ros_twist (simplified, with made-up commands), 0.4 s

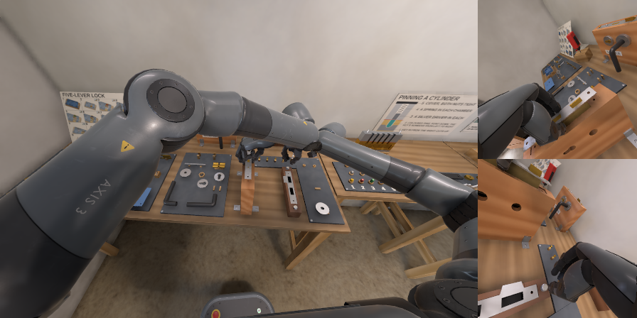R 620 -274 94, 0 0 -100, 80 60 0, 11, tips 17 33 124, 25 61 124, 6 61 125, -13 40 67. L 542 -74 193, -3 12 -99, -16 -98 -12, 12, tips 17 -33 122, 25 -62 125, 6 -62 125, -14 -43 56. Base. Camera 131 -6 613, 70 -5 -71, -7 -100 0

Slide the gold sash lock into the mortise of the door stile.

right_twist: {linear: {x: 0.000, y: 0.000, z: 0.000}, angular: {x: 0.00, y: 0.00, z: 0.00}}
right_gripper: {position: 0.012}
right_thumb: {thumb_x: 0.000, thumb_y: 0.000, thumb_z: 0.000}
right_index: {index_x: 0.000, index_y: 0.000, index_z: 0.000}
right_middle: {middle_x: 0.000, middle_y: 0.000, middle_z: 0.000}
right_ring: {ring_x: 0.000, ring_y: 0.000, ring_z: 0.000}
left_twist: {linear: {x: 0.002, y: 0.000, z: 0.001}, angular: {x: -0.01, y: 0.00, z: 0.00}}
left_gripper: {position: 0.033}
left_thumb: {thumb_x: 0.000, thumb_y: 0.035, thumb_z: 0.002}
left_index: {index_x: 0.003, index_y: -0.033, index_z: 0.002}
left_middle: {middle_x: 0.000, middle_y: -0.033, middle_z: 0.000}
left_ring: {ring_x: 0.000, ring_y: 0.003, ring_z: 0.013}
cmd_vel: {linear: {x: 0.000, y: 0.000}, angular: {z: 0.000}}
